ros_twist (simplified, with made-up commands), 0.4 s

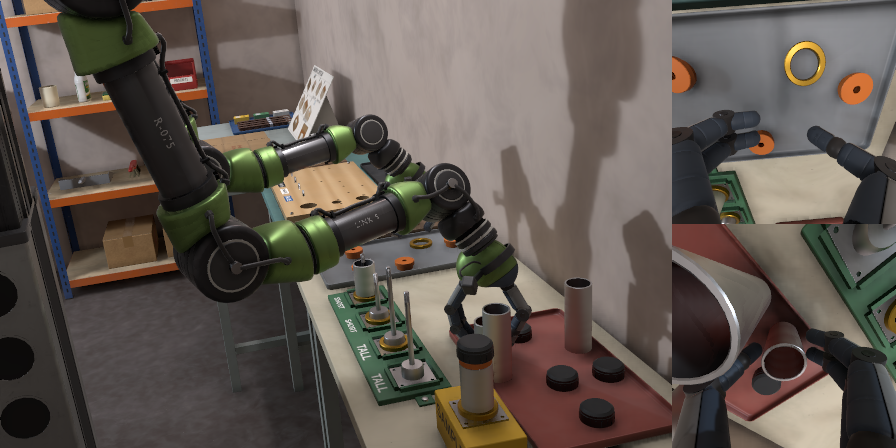R 557 -189 882, -2 2 -100, -73 69 3, 48, tips 0 -33 146, 12 32 146, -12 32 147. L 626 244 895, 4 -2 -100, 96 -28 5, 46, tips 0 32 129, 12 -31 131, -12 -31 131. Base. Camera 68 -1099 1439, 27 91 -33, 94 -31 -10

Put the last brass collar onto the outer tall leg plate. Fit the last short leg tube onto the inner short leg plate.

right_twist: {linear: {x: 0.000, y: 0.000, z: 0.000}, angular: {x: 0.00, y: 0.00, z: 0.00}}
right_gripper: {position: 0.048}
right_thumb: {thumb_x: 0.000, thumb_y: 0.000, thumb_z: 0.000}
right_index: {index_x: 0.000, index_y: 0.000, index_z: 0.000}
right_middle: {middle_x: 0.000, middle_y: 0.000, middle_z: 0.000}
left_twist: {linear: {x: 0.059, y: 0.081, z: -0.034}, angular: {x: 0.02, y: 0.00, z: 0.26}}
left_gripper: {position: 0.045}
left_thumb: {thumb_x: 0.000, thumb_y: 0.000, thumb_z: 0.000}
left_index: {index_x: 0.000, index_y: 0.000, index_z: 0.000}
left_middle: {middle_x: 0.000, middle_y: 0.000, middle_z: 0.000}
cmd_vel: {linear: {x: 0.000, y: 0.000}, angular: {z: 0.000}}
